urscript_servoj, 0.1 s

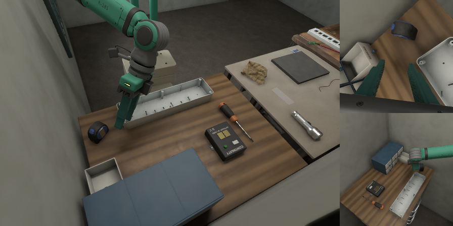R joints 77 97 -101 113 63 -83 -9, 589 -352 106, 23 -43 -87, -70 55 -46, 52. Camera 955 -360 613, -55 25 -80, 35 94 6
servoj([1.3510, 1.6908, -1.7543, 1.9678, 1.0986, -1.4410, -0.1612])
rq_move(152)

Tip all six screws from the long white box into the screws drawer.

servoj([1.2935, 1.7417, -1.8012, 2.0237, 1.1135, -1.5140, -0.1811])
